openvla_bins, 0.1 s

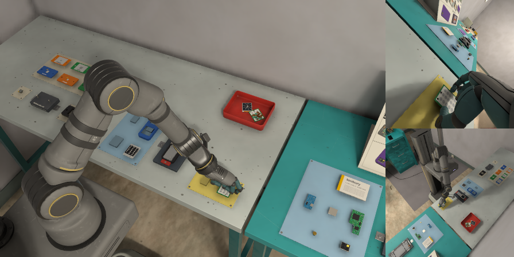R 100 181 1083, 9 63 77, 87 33 -37, 21, tips 13 16 91, 14 62 91, 5 36 58. Base. Camera 962, -7 -64 -77

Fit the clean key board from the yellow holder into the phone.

128 127 127 128 128 128 19 128 128 128 128 128 128 128 128 128 128 128 128
